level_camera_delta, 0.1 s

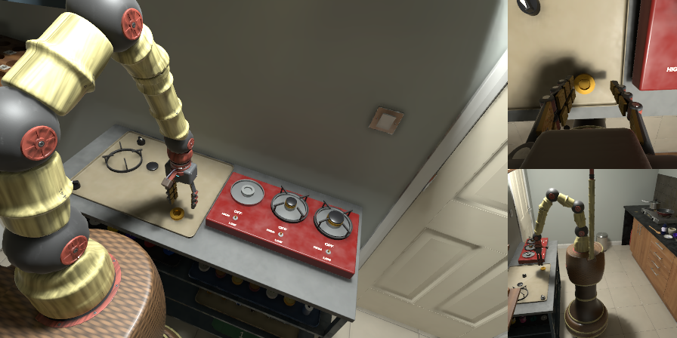R -140 823 680, 2 100 1, 95 -1 -32, 67. Base. Camera 912, 10 68 73, 99 -14 0

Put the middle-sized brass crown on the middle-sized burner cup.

R481514493500500501500 B500500500
